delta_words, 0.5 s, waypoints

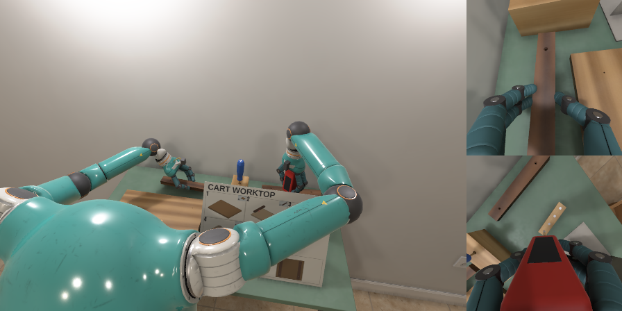R 234 699 766, 4 100 2, 66 -1 -75, 35, tips 0 -25 145, 12 27 146, -12 27 146. L -166 835 916, 59 81 1, -22 18 -96, 28, tips 0 23 145, 12 -20 147, -12 -24 147. Base. Camera 886, 2 60 80, 100 -3 0

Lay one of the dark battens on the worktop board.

R left 1 up 33 near 1 close 15t500533485i500471489m500471489 L left 5 up 12 near 46 ccw 21 close 15t500483494i500514495m500513496 B500500500
